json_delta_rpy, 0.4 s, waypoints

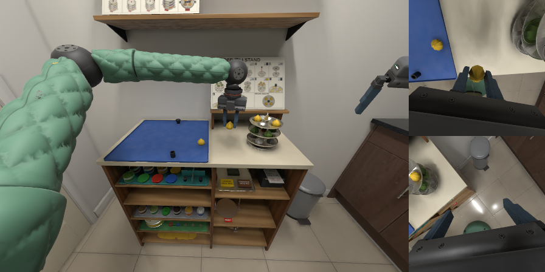R 571 -361 281, 33 -9 -94, -26 -97 0, 110. L 710 38 144, 0 1 -100, -11 -99 0, 34. Base. Camera 148 19 398, 85 20 -49, 23 -97 0

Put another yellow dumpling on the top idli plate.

{"right": {"position": {"x": 0.1, "y": 0.0, "z": -0.4}}, "left": {"position": {"x": 50.6, "y": -109.5, "z": 26.0}, "rotation": {"roll": -0.4, "pitch": -0.1, "yaw": -11.9}, "grip": 0.30}, "base": {"forward": 0.0, "left": -0.1, "turn_left": 0.0}}
